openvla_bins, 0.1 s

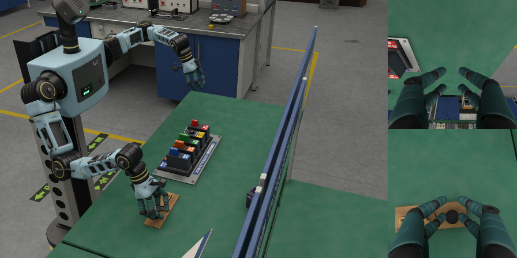R -115 276 1232, 40 86 33, -44 49 -76, 19, tips 19 -17 131, 19 18 131, -19 19 131, -19 -19 132. L 24 -207 1764, 39 84 38, 31 -51 80, 21, tips 19 19 131, 19 -19 131, -19 -19 131, -19 19 131. Base. Camera 939, -1 -84 -54

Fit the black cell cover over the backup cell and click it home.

129 119 125 127 127 126 43 128 128 128 128 128 128 128 128 128 128 128 128 128 128 128 128 128 128 48 128 128 128 128 128 128 128 128 128 128 128 128 128 128 128
